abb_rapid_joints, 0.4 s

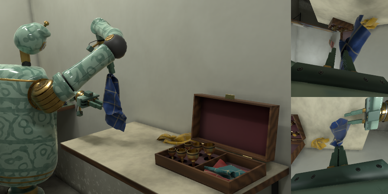R joints 131 18 -87 90 154 -125 101, 478 -49 363, 16 -2 -99, -29 96 -6, 1. L joints 70 48 -75 131 60 -25 21, 421 -19 199, 26 -93 -24, 96 27 1, 22. Torso joints 262. Base. Camera -373 -1504 586, 57 80 -21, 80 -59 -8
T_ROB_R: MoveAbsJ [131.1,17.9,-86.7,89.5,153.9,-125.1,100.9], vmax, fine, tool0;
T_ROB_R: g_MoveTo 1.4;
T_ROB_L: MoveAbsJ [69.6,47.7,-75.2,131.5,60.3,-24.6,20.5], vmax, fine, tool0;
T_ROB_L: g_MoveTo 21.9;
Set_torso [261.9];
Set_base [0.0,0.0,0.0];

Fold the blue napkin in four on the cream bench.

T_ROB_R: g_MoveTo 0.0;
T_ROB_L: MoveAbsJ [69.2,47.1,-75.1,131.2,59.9,-25.0,20.9], vmax, fine, tool0;
T_ROB_L: g_MoveTo 1.0;
